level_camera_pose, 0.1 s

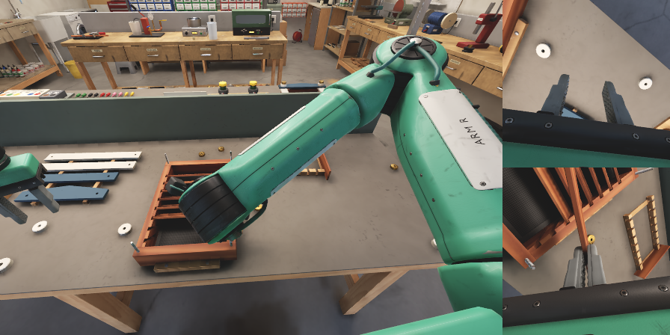R -40 394 304, 5 78 63, 21 -62 75, 5. L -445 359 259, 1 100 0, -87 1 -49, 45. Base. Head -10 42. Camera 542, 0 67 74, 100 0 0
R490599326505578563521438575005 L389590315501600500413501451045 B500500500 E500500

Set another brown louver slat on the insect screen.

R479599316497572569500431572000
